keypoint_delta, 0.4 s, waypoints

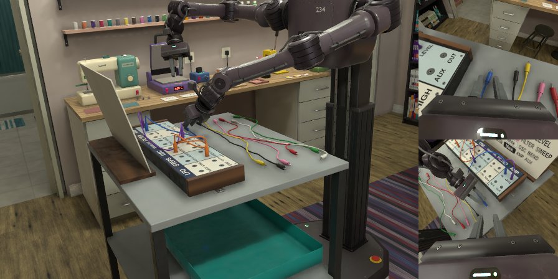R -148 282 1618, 3 83 -55, -98 12 13, 22. L -109 460 1495, -49 67 55, 74 -1 67, 22. Base. Camera 491, -2 33 94, 100 6 0

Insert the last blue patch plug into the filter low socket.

R500500499 L493515507499499500500499500 B500500500
